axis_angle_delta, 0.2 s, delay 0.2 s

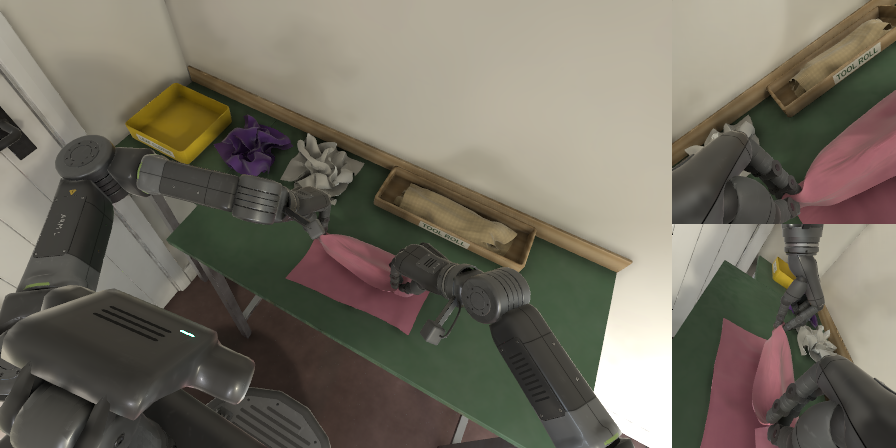R 478 -140 80, 6 14 -99, 34 93 15, 0, tips 15 37 125, 24 49 125, 8 51 127, -10 43 56, -22 42 51. L 506 59 66, -2 -14 -99, -99 13 0, 0, tips 15 -39 125, 24 -50 126, 8 -49 126, -10 -43 56, -22 -42 51. Base. Camera 146 -154 775, 47 23 -85, 49 -87 4

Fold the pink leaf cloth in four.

right position: -3.7 0.1 -1.8; rotation: -0.58 0.25 0.78 4.1; thumb: 0.1 1.7 -0.6; index: -0.2 -0.6 -0.2; middle: -0.2 -0.9 -0.4; ring: 0.0 -0.1 0.0; little: 0.0 0.0 0.0
left position: -3.2 0.1 -0.8; rotation: 0.69 0.38 0.62 2.2; gripper: 0.0; thumb: 0.1 -1.7 -0.6; index: -0.3 0.7 -0.2; middle: -0.3 0.8 -0.4; ring: 0.0 0.0 0.0; little: 0.1 0.1 0.0
base: 0.0 0.0 0.0
